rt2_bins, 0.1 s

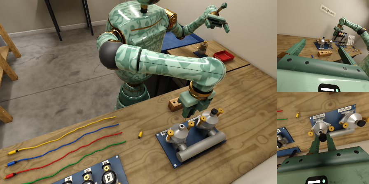R 573 -255 237, 0 2 -100, 36 93 2, 24. L 379 326 333, 63 -78 -7, -76 -63 16, 110. Base. Camera 656 -627 701, -47 49 -74, 70 71 3

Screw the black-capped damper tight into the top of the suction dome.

0 129 127 125 128 128 128 254 128 128 128 128 128 128 0 128 128 128
